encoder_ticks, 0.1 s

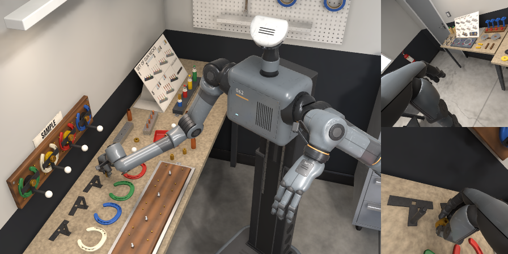R joints 11 16 14 68 -25 -81 90, 468 -558 907, -1 -1 -100, -18 -98 1, 11, tips 17 32 123, 25 61 125, 6 57 125, -13 40 60. L joints 14 85 27 123 86 -96 34, 474 380 1430, 0 0 -100, -100 0 0, 96, tips 17 13 122, 29 -106 123, 6 -107 125, -18 -107 121. Torso joints 857. Base. Camera 1207 749 2318, -55 -55 -63, -69 72 -3
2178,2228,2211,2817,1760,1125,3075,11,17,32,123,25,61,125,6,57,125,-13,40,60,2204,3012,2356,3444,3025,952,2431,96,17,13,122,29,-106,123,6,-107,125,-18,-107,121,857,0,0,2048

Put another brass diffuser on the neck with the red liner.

2099,2224,2207,2979,1785,1088,2985,0,17,43,120,24,54,123,6,50,122,-13,41,58,2203,3011,2358,3445,3025,951,2430,96,17,13,122,29,-106,123,6,-107,125,-18,-107,121,857,0,0,2048
